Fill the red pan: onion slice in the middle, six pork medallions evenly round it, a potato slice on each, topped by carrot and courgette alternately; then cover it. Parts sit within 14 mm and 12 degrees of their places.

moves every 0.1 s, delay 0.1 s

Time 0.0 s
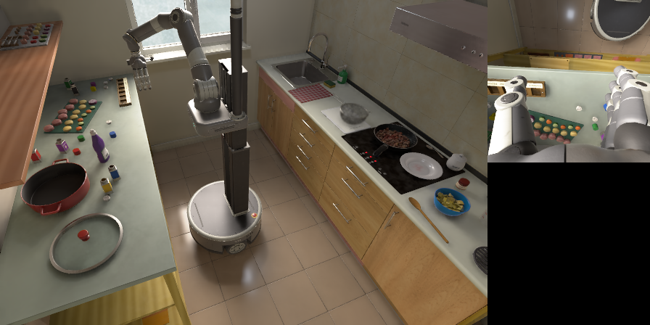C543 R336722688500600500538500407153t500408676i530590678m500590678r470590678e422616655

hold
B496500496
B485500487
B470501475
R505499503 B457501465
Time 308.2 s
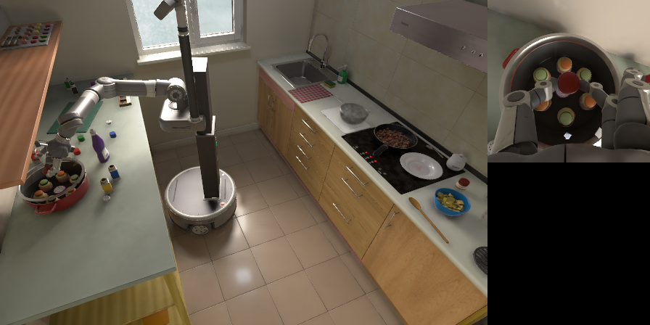C543 R270740492446576464439493579035t500469675i530605672m500527678r470595676e310696615

R502507501e501494500
R502504502
R501501501
hold
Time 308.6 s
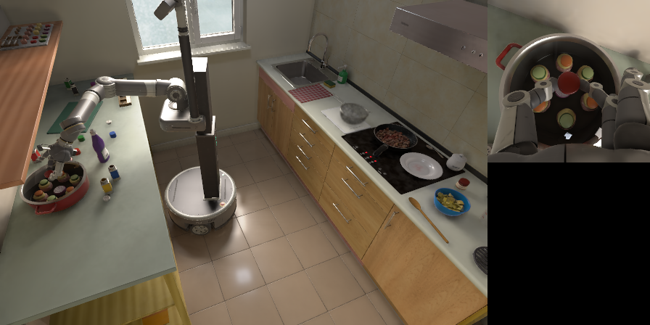C543 R271744492445576464439493579035t500469675i530605672m500527678r470595676e310695615

hold
R501500501
R501501501
R501502501
R500503501
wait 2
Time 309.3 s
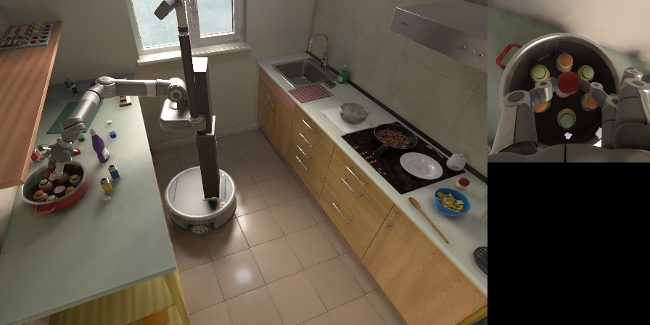C543 R271745492445576464439493579035t500469675i530605672m500527678r470595676e310695615

R500500501
Rt500514496i500502499m500478492
Rt500505499i500501500m500492498
Rt500499500m500501500
Rt500498500m500502500
Rt500497500m500503500
Rt500496500m500503500
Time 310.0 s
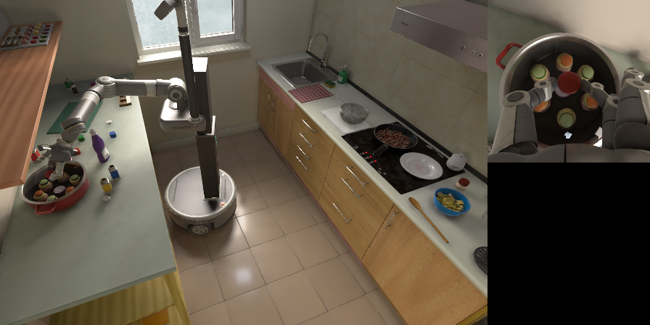C543 R271745492446576464439493579040t500467676i530605672m500530678r470595676e310695615

Rt500493500i500508494m500507500r500514493
Rt500496500i500514489m500505500r500517491
Ri500512491r500520488
Ri500510492r500516489
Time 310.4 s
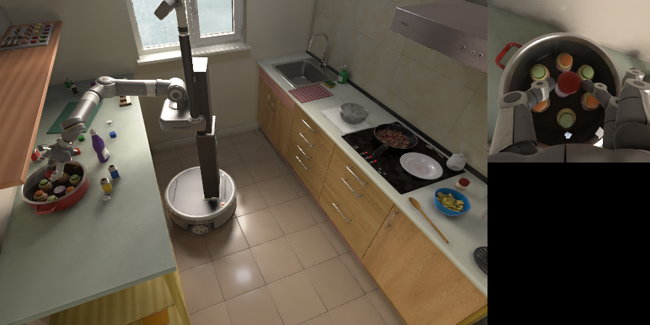C543 R271745492446576464439493579051t500462676i530610669m500536678r470608669e310695615

R500498500r500512490
R500493500i500513489r500508494
R501488501
R505486504r500503498
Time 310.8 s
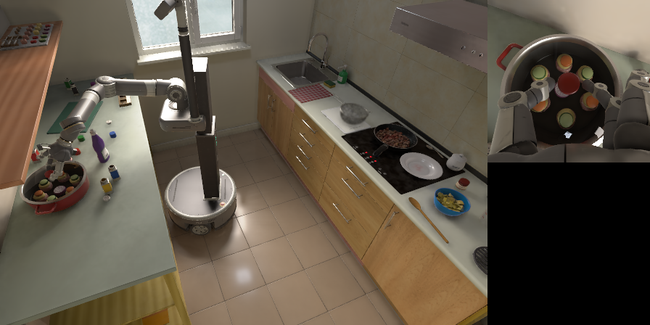C543 R271743492446576464439493579051t500462676i530617664m500536678r470623658e310694615

R510486510t500496500i500505496m500504500
R518483518t500487500i500504496m500512500
R525481526501500500500t500487500i500502498m500513500e499484522
R529481532m500509500
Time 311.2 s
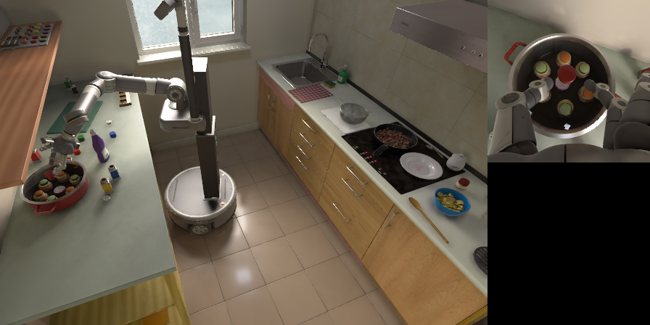C543 R277736498445576464439493579064t500456676i530624658m500543678r470625657e310689620

R529484536
R528485537
R527488535e501487529
R521493527
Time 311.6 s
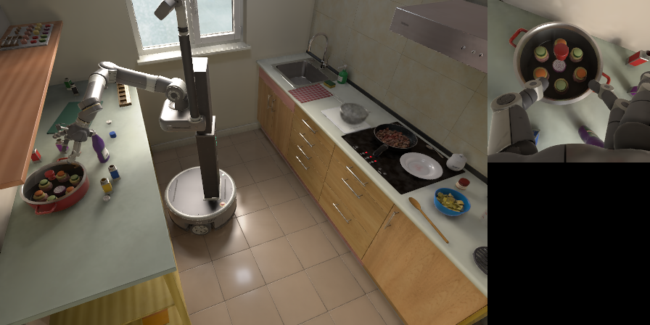C543 R291728515445576464439492579077t500449676i530625657m500549678r470624657e310680636

R515497519
R508502510
R503505504
R500505500
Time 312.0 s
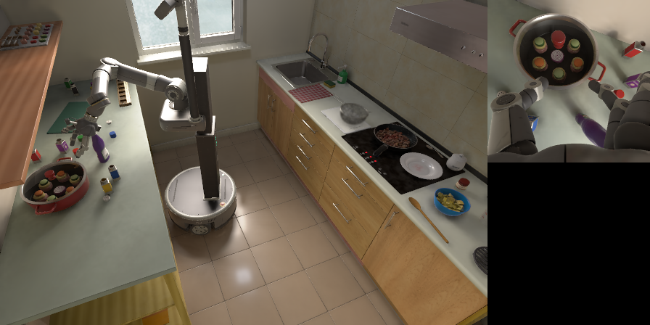C543 R295728520445576465439492579077t500449676i530625657m500549678r470624657e310679641

hold
hold
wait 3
R500501500
hold
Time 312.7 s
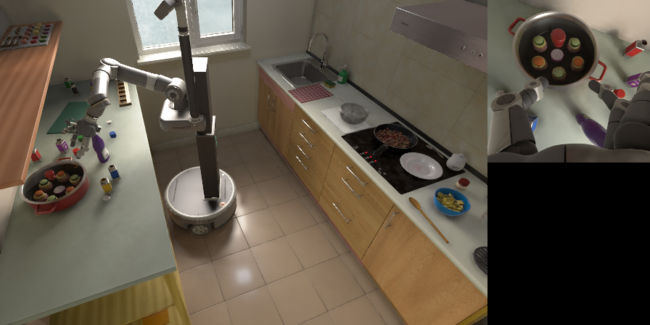C543 R295729520445576465439492579077t500449676i530625657m500549678r470624657e310679641

hold
hold
hold
hold
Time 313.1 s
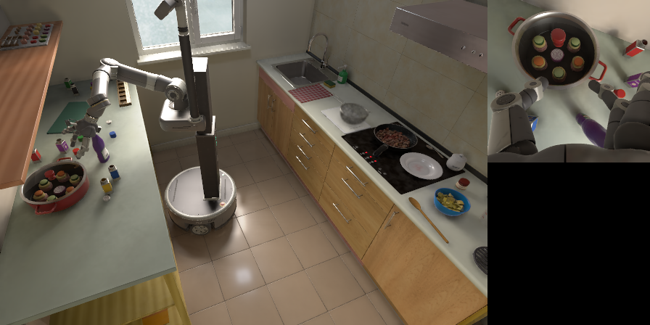C543 R295730520445576465439492579077t500449676i530625657m500549678r470624657e310679641

hold
hold
hold
hold
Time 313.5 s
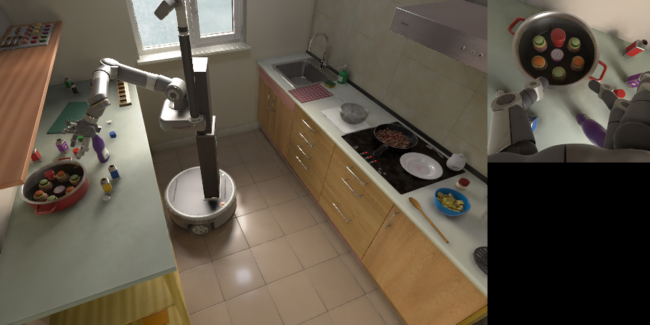C543 R295730520445576465439492579077t500449676i530625657m500549678r470624657e310679641

done
